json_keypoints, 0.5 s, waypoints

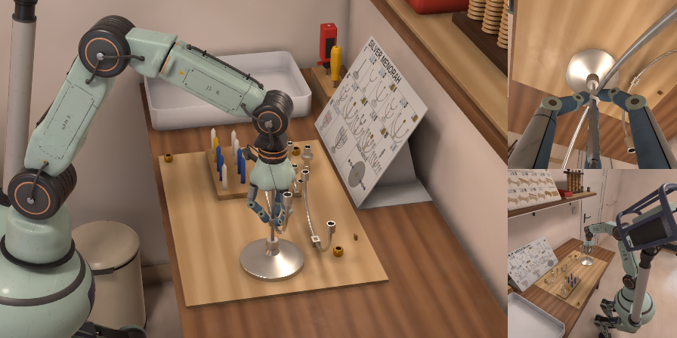R 430 -192 133, 0 -1 -100, 99 -14 0, 18, tips 0 -13 146, 17 8 146, -15 10 145. Base. Camera 27 -1601 1201, 21 81 -54, 97 -25 0
{"arm": {"points": [430.0, -191.3, 252.5, 411.6, -189.2, 132.5, 448.7, -194.6, 132.6], "thumb": [0.0, -13.2, 146.0], "index": [16.9, 8.4, 145.9], "middle": [-14.9, 10.5, 145.4]}, "base": [0.0, 0.0, 0.000]}

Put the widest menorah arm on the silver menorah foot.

{"arm": {"points": [429.7, -191.1, 253.1, 403.9, -188.0, 133.0, 455.8, -195.5, 133.1], "thumb": [0.0, -23.5, 146.6], "index": [21.6, 11.4, 146.5], "middle": [-20.0, 13.2, 146.0]}}
